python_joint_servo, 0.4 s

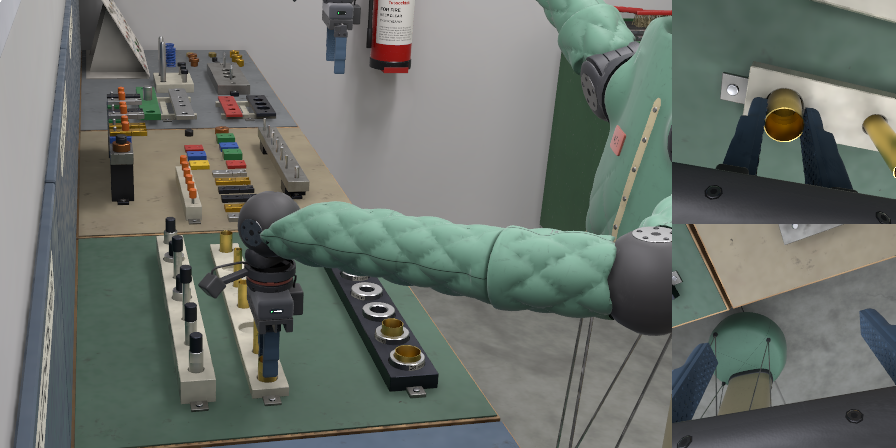R joints -19 124 27 118 -60 79 -141, 623 -400 305, 0 0 -100, 0 -100 0, 110. L joints 89 55 -95 97 -91 85 -133, 811 357 39, 0 0 -100, 9 -100 0, 27. Torso joints 609. Base. Camera 922 1613 737, -15 -92 -36, -99 14 5
right.servo_j([-0.338, 2.161, 0.473, 2.056, -1.047, 1.374, -2.469])
right.gripper.move(0.110)
left.servo_j([1.557, 0.961, -1.653, 1.698, -1.593, 1.475, -2.316])
left.gripper.move(0.027)
torso.move(0.609)
base.move(0.000, 0.000, 0.000)

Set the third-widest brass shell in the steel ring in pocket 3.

right.servo_j([-0.337, 2.161, 0.473, 2.056, -1.047, 1.375, -2.469])
left.servo_j([1.595, 0.974, -1.626, 1.771, -1.568, 1.530, -2.257])
left.gripper.move(0.021)
